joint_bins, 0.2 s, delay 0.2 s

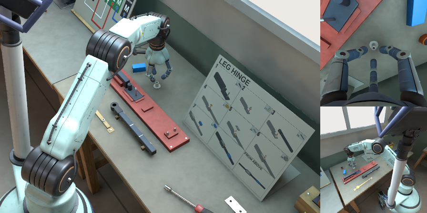R joints -41 40 68 -8 65 12, 451 395 903, -1 -1 -100, 86 52 -1, 34, tips 0 -25 146, 22 12 147, -22 12 147. Torso joints 208. Base. Camera 2 -694 1996, 27 62 -74, 92 -39 1

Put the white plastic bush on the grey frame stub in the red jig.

129 133 129 128 123 128 61 128 128 128 128 128 128 128 128 128 128 128 128 128
